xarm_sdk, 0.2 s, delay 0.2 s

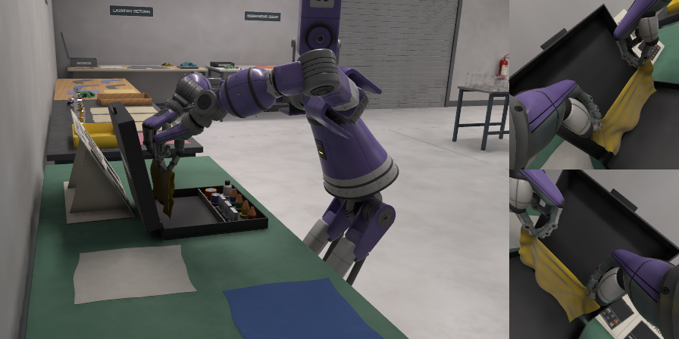R 605 -13 182, 13 5 -99, 94 31 14, 0, tips 18 40 123, 23 49 123, 8 47 126, -10 43 56. L 605 163 181, 12 -6 -99, -88 45 -14, 0, tips 17 -37 123, 23 -52 124, 8 -46 125, -10 -43 56. Base. Camera 843 1492 556, -34 -90 -27, -94 34 3
right.set_servo_cartesian([604.9, -13.0, 181.8, 172.0, -0.1, 108.0])
right.set_gripper_position(0)
right.move_thumb(17.6, 40.2, 122.7)
right.move_index(22.7, 49.4, 123.2)
right.move_middle(7.7, 46.8, 125.7)
right.move_ring(-10.0, 43.3, 56.0)
left.set_servo_cartesian([604.7, 162.7, 181.1, -172.0, 0.0, -116.9])
left.set_gripper_position(0)
left.move_thumb(17.3, -37.3, 123.0)
left.move_index(22.6, -51.8, 123.7)
left.move_middle(7.5, -46.3, 125.1)
left.move_ring(-10.3, -42.9, 55.7)
base.move(0.0, 0.0, 0.0)

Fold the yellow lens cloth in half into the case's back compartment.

right.set_servo_cartesian([608.1, -13.3, 178.8, 172.0, -0.1, 108.0])
right.set_gripper_position(4)
right.move_thumb(16.5, 48.1, 119.6)
right.move_index(22.3, 47.8, 122.6)
right.move_middle(5.3, 39.9, 121.4)
right.move_ring(-9.9, 43.3, 55.9)
left.set_servo_cartesian([608.2, 163.4, 178.1, -172.0, 0.0, -116.9])
left.move_thumb(16.8, -47.4, 119.4)
left.move_index(22.4, -49.8, 123.2)
left.move_middle(5.2, -40.6, 121.4)
left.move_ring(-10.3, -43.2, 56.3)
base.move(0.0, 0.3, 0.0)
